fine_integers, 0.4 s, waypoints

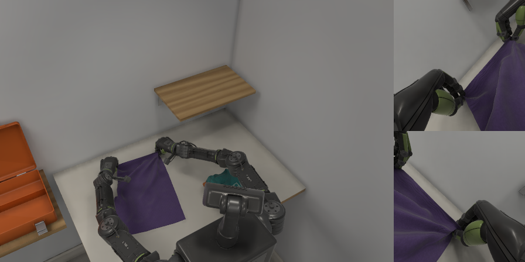R 767 -154 25, 42 12 -90, 87 25 43, 0, tips 16 39 125, 21 51 126, 4 46 125, -13 47 122, -28 49 110. L 771 83 32, 40 -23 -89, -76 46 -46, 0, tips 14 -46 121, 22 -57 125, 4 -55 123, -13 -53 122, -28 -55 109. Base. Camera -386 417 1429, 59 -41 -70, -54 -84 5
76726,-15404,2505,16978,22564,5138,0,1617,3898,12473,2083,5062,12573,417,4636,12516,-1273,4694,12185,-2757,4917,10954,77056,8271,3174,-14013,24699,-5982,0,1434,-4627,12109,2183,-5723,12496,442,-5476,12313,-1253,-5326,12155,-2795,-5548,10936,0,0,0

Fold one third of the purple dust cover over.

76669,-14330,2756,16906,22559,5022,0,1772,6116,11534,1957,3721,12063,481,4114,12234,-1272,4663,12183,-2750,4959,10914,76995,9318,3087,-14067,24690,-6128,0,1702,-5580,11648,1998,-4763,12182,447,-5443,12297,-1254,-5320,12157,-2790,-5544,10937,5,-204,14
